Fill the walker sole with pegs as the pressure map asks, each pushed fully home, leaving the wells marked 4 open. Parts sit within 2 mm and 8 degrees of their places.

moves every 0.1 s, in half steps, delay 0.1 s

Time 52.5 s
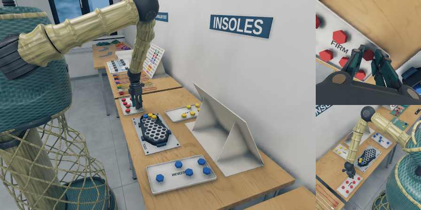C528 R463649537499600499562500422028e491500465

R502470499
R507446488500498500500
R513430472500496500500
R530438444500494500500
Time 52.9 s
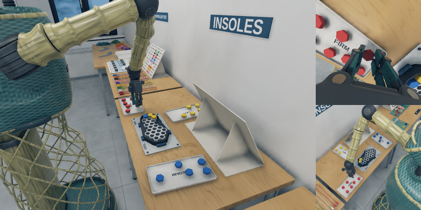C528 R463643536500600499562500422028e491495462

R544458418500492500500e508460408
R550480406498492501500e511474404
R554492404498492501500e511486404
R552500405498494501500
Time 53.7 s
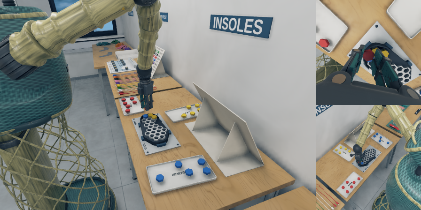C528 R484632499500600500571500430028e494485420

R532510440497496499500
R517514464497498499500
R507516486
hold
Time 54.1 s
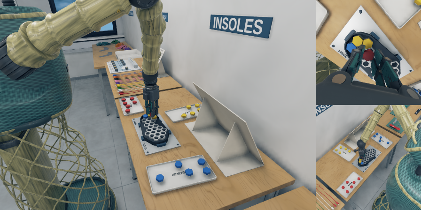C528 R491635486499600500573500432028e494487407

R501502502
hold
R498500501
hold
hold
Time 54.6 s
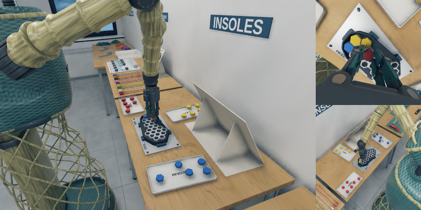C528 R491636485500600499573500432028e494487407

hold
R499508498500498500500
R499516496500496500500
R499518496
R500516500
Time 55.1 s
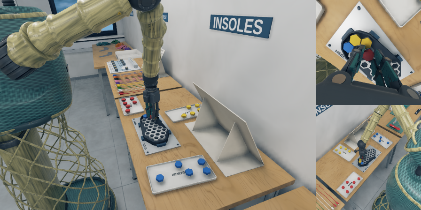C528 R491638485499600499574500433028e495489408

R500512500
R500508500
R500506500
R500504500500500500510
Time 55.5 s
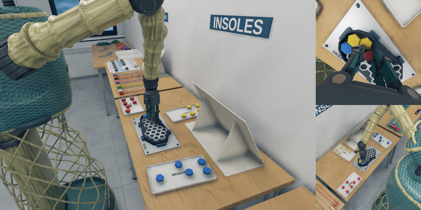C528 R491641485499600499575500433028e496491409

R500500500500500500508
hold
R498500501
hold
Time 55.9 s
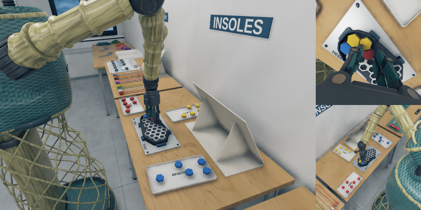C528 R491641485499600499575500433037e496491409

R498494501
R500488500500500500476
hold
hold
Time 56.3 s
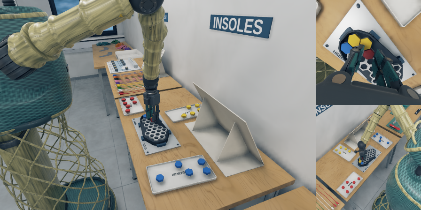C528 R491640485499600499575500433025e495490408

hold
hold
R498506501
R498510501
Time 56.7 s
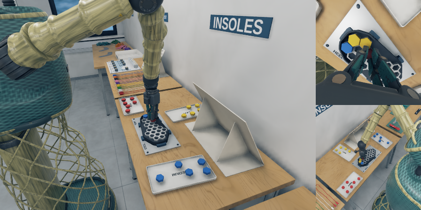C528 R491640485499600499575500433013e495490408

R500512500
R500510500
R500508500
hold
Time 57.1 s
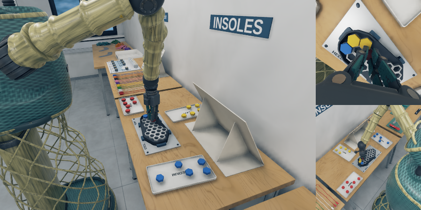C528 R491641485500600499575500434013e496491409

hold
R501494497
R503482491
R513472465
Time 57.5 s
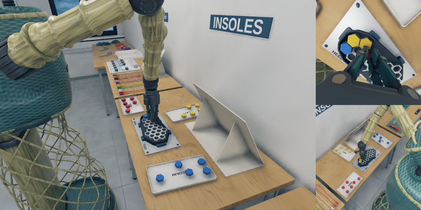C528 R491641484500600499575500434013e496491408

R523470434500498500535
R529478411500496500500e474482411
R534490400500494500500e473488405
R537496396500494500500
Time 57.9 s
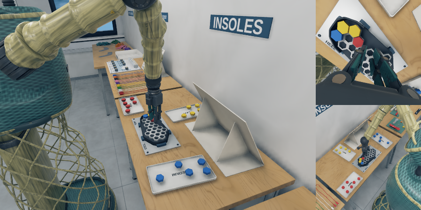C528 R496635471500600500576500435031e491486394

R537500396500494500500
R537500396497494499500
R537500396497494499500
R536498399499494498500
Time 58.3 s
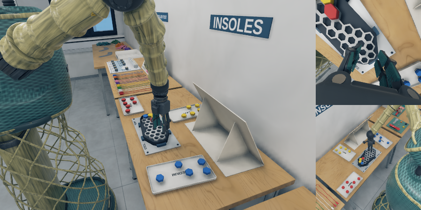C528 R504635448500600500579500438048e484487372

R535498397499494498500
R537500396
R534502403498496501500
R525504433498496501500
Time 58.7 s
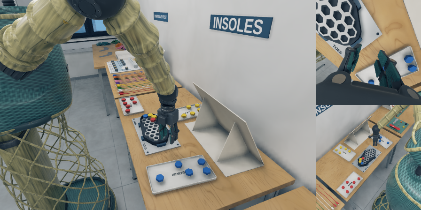C528 R512635425500600500581500442048e474490352

R513504465e484514472
R507506488499498498500e482548455
R504504488e466594420
R504502481498500497500e464586428
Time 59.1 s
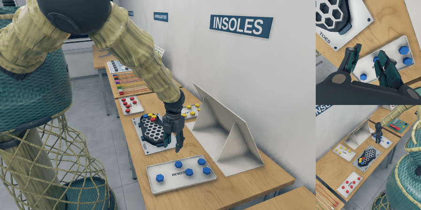C528 R516636415499600500583501444048e468497340

R503500483e481542467
Re496510493
hold
hold
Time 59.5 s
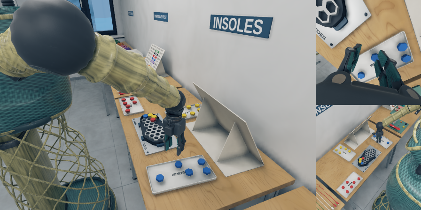C528 R517637411501600500583499443048e463508331

hold
hold
hold
hold
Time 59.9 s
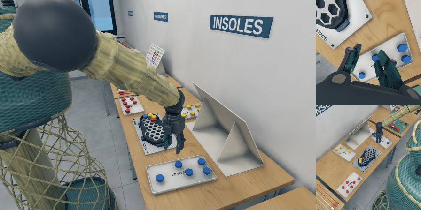C528 R516636413501600499583499444048e464508331

hold
hold
hold
R498498504e504494507
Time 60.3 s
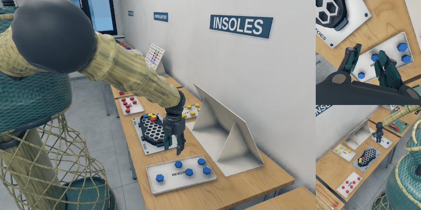C528 R517637412501600499582499443048e463508331

hold
hold
R499500498
hold
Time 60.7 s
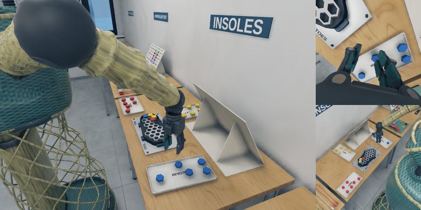C528 R517636413501600499583499444048e464507332

hold
R502500503499500498500
R504500502498500497500
R507502500498500494500e507492510
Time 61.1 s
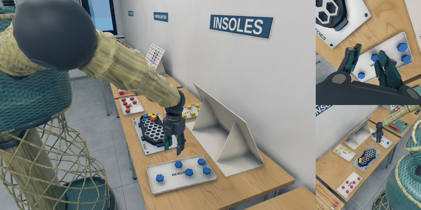C528 R517637412501600499583498444048e464507331

R512504499496500491500e509486513
R514504500497500488500e508484516
R516506502497498485500e508484516
R519504504496498483500e512484518
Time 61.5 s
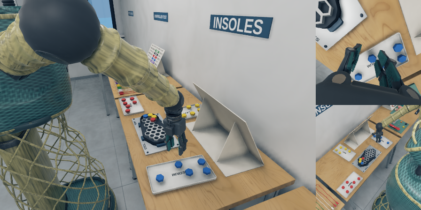C528 R520638412508600497582492444048e465505334

R522502504498496482500e513482520
R525502505499496481500e513478523
R523502506500494478500e512474526
R523500509502494477500e512476526
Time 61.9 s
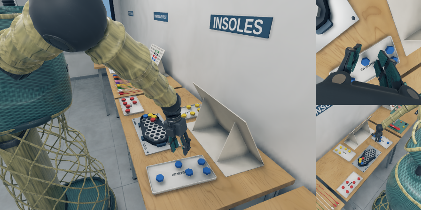C528 R525639412521598496582480446048e468501339

R522496512503492479500e512472528
R522494514507492481500e511468531
R520494516509490482500e510470529
R514492514511490483500e508468531
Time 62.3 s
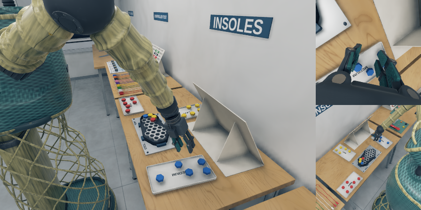C528 R530638415536593500581469450048e471494345

R508490516511488488500e507466532
R503488515511488491500e506464530
R497488514513488494500e504464531
R488492511513486498500e501464531
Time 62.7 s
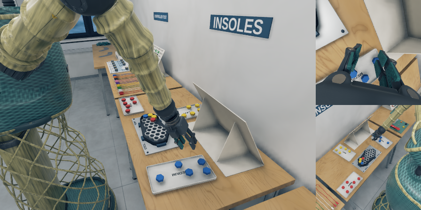C528 R533637418545589511581464454048e473487352

R481494503509486503500e501462533
R476492499507486507500e499462532
R469494494505486511500e499462532
R464496486502486513500e498462533
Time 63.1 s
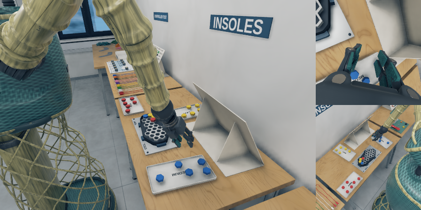C528 R529635419542588523586469460048e473479359

R458496477500488514500e497462536
R456498470497490517500e496462534
R456496462493492519500e496464534
R457494457489494519500
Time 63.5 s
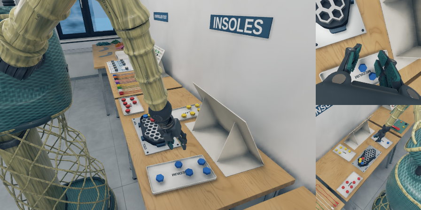C528 R520634414530592527593479469048e472471365

R459494453487494521500
R461492452486496519500
R463490448485496517500e493472529
R467488447484498516500e492476524
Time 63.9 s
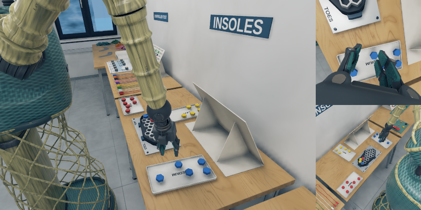C528 R511633404515597520596490474048e470464372

R471488450484500513500e494478523
R474488455485500510500e497480524
R479488458485500510500e497484521
R484488465487500509500e496486519
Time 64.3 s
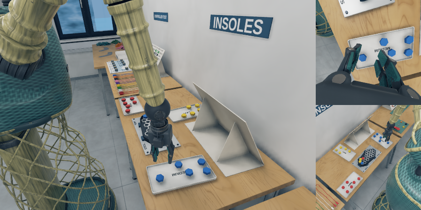C528 R504631392506599509597497475048e468459375

R486490471490500507500e497490517
R489492481492500506500e499492513
R494494487e501494509
R498498494496500501500e502498506
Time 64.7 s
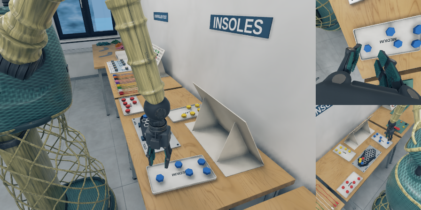C528 R501629385500600501597500475048e467456378

R499500498e501500504
R498500501500500500500e500500500
Re501498502
hold
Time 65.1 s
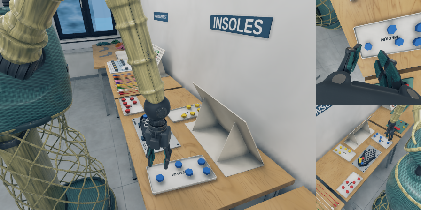C528 R501629385500600500597500475048e467456378

R500504500
R500512500
R498526501
R498546501
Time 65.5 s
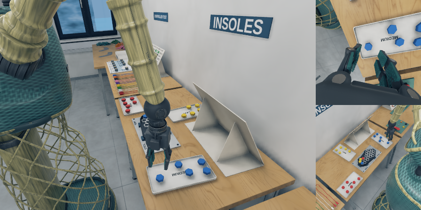C528 R501630384500600500597500475048e469457379

R500556500
R501554502
R498542501
R498526501
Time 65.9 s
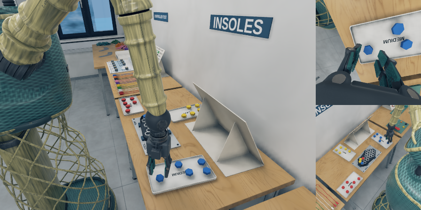C528 R501641385500600500597500475048e477466381

R498514501
hold
hold
hold
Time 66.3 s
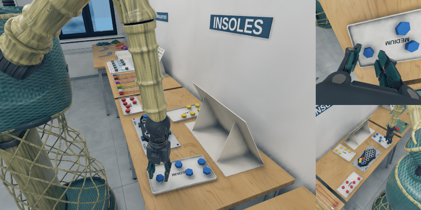C528 R501645385500600500597500475048e479470382

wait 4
R499498503
R501496504
hold
hold
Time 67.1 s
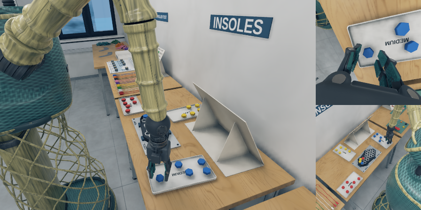C528 R501645385500600500597500475048e479469383

R498500501
R498500501500500500492
R498506501
R499514503
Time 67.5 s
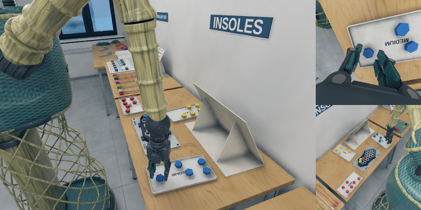C528 R501645385500600500597500475039e479469383

R499516503
R498514501
R498508501
R498504501
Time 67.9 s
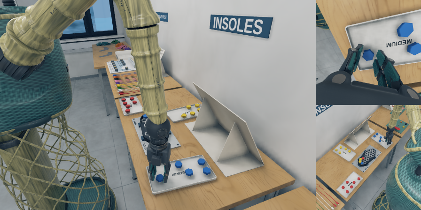C528 R501649385500600500597500475040e481472384

hold
hold
R500500500500500500478
hold
hold
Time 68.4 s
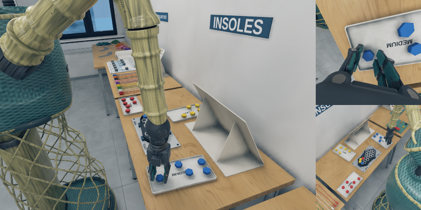C528 R501649385500600500597500475038e482473384

R498498501
hold
hold
R500486500
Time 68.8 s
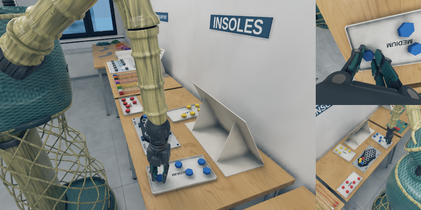C528 R500649385500600500597500475028e482473383

R499470503
R496446515500504500500
R492430532500506500500
R488438561498510501500
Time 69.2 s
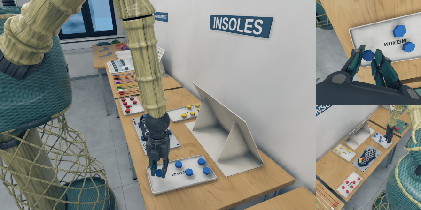C528 R500641387500600501596500474028e478467383

R483456586498512501500
R480476603500514500500
R479490605500514500500
R476496605501514502500
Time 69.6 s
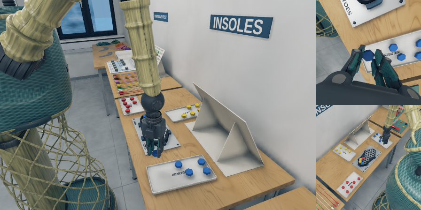C528 R496632406500600500593499464028e475457400

R476498605503514501500
R476500605502512499500
R478500608500512500500
R478500608501514502500
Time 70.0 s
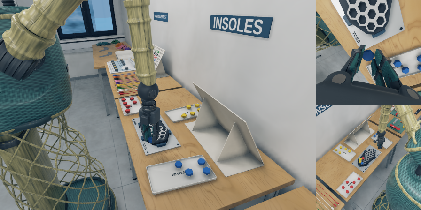C528 R491632429501600500589499455028e477455424

R476500605501514502500
R476498605502514499500
R477498607502514499500
R477498607502514499500
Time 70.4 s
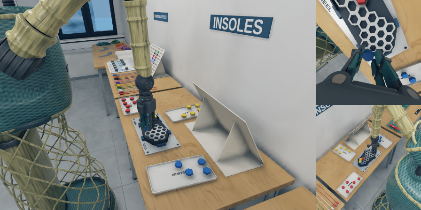C528 R486632453500600499584499446028e474455446

R479500605501512502500
R480500603501512502500
R481502597502514499500
R483504583502512499500
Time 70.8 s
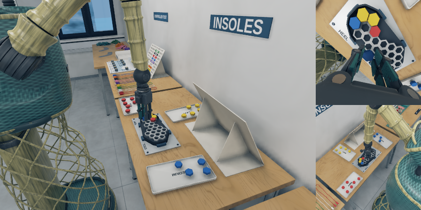C528 R481632476500600499578500437028e467456466

R486506565501508502500
R492510539
R497512517502502499500
R499508506502502499500
